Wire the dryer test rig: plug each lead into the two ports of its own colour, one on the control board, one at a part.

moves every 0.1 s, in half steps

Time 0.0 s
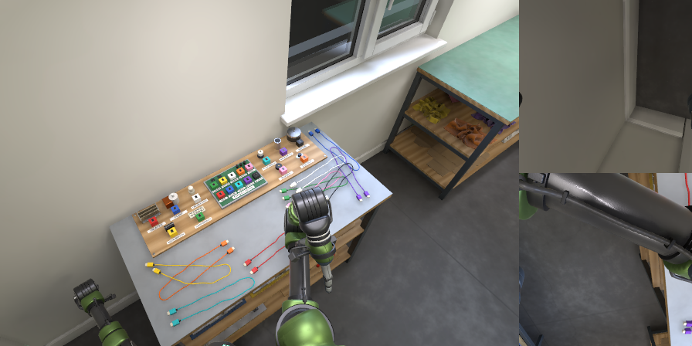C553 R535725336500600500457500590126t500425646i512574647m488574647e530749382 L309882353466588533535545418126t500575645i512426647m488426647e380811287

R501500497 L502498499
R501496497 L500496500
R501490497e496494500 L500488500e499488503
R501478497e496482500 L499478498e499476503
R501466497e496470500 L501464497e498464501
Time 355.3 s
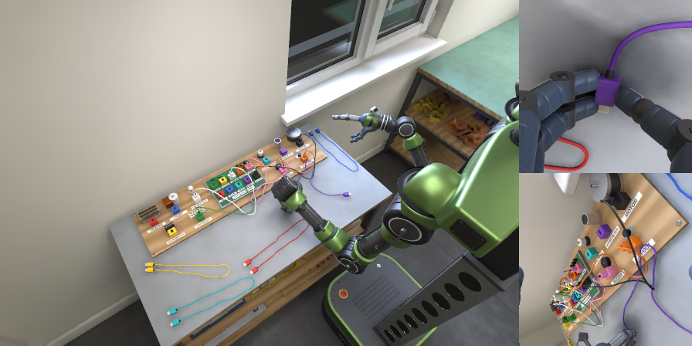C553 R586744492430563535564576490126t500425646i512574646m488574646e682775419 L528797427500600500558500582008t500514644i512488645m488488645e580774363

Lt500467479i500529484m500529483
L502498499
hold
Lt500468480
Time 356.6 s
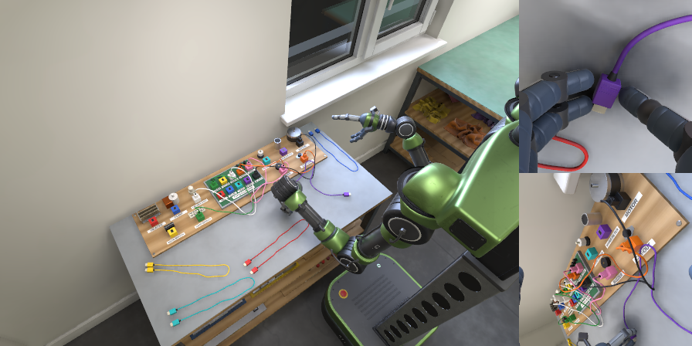C553 R586744492430563535564576490126t500425646i512574646m488574646e682775419 L528797427500600500557500582024t500521644i512480646m488480646e580774363

L501500497t500518500i500482500m500482500
Lt500513500i500487500m500487500
Lt500502501
Lt500494501
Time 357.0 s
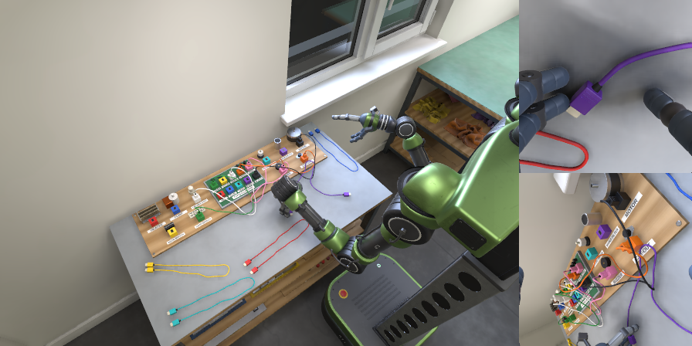C553 R586745492430563535564576490126t500425646i512574646m488574646e682775419 L528797427500600500557500582059t500539645i512463646m488463646e580774363

Lt500498500i500495500m500495500
Lt500482496i500514498m500514498
Lt500468489i500529494m500529494
Lt500461483i500536490m500537490
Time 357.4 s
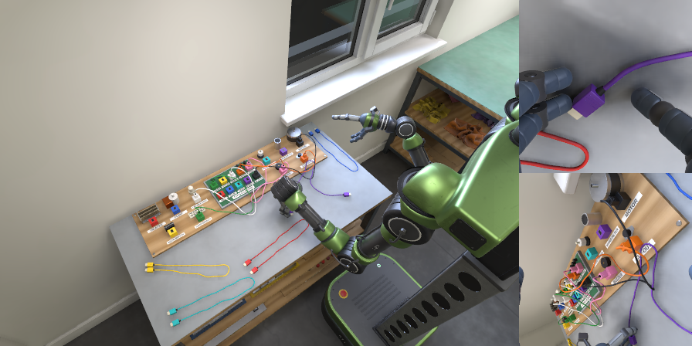C553 R586745492430563535564576490126t500425646i512574646m488574646e682775419 L528797427500600500557500582033t500522642i512472644m488472645e581774363

Lt500509503i500498502m500498502
Lt500525509m500485505
Lt500532511m500480506
Lt500513503i500491502m500490502
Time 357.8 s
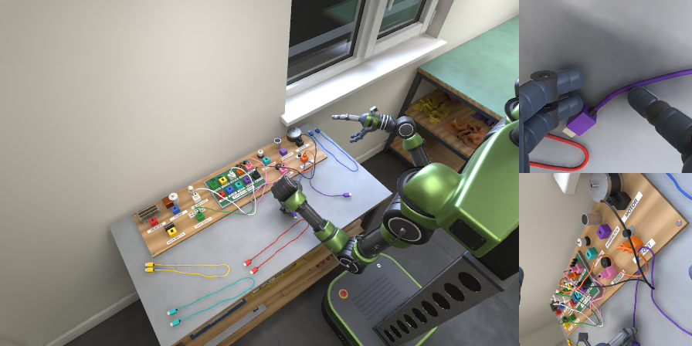C553 R586744492430563535564576490126t500425646i512574646m488574646e682775419 L528797427500600500557500582039t500529645i512474646m488472646e580774363

hold
Lm500497500
Lt500499500m500498500
L502498499
L501492497
L501480497t500499500m500500501
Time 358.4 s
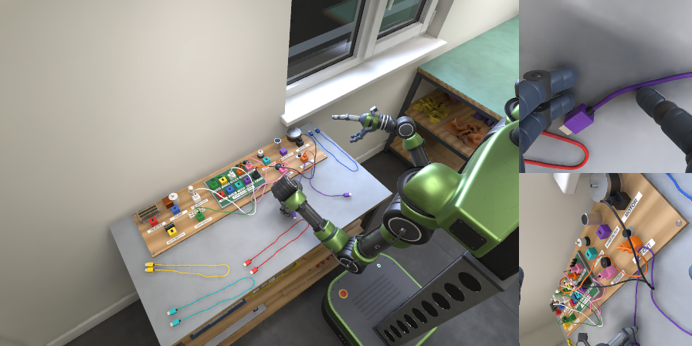C553 R586745492430563535564576490126t500425646i512574646m488574646e682775419 L528797427500600500557500582047t500533646i512470647m488468647e580774363

L501464497503500501500t500498500m500502500
L502446499505498502500
L502436499508494503500t500495500i500505500m500506500
L502438499509492505500t500495500
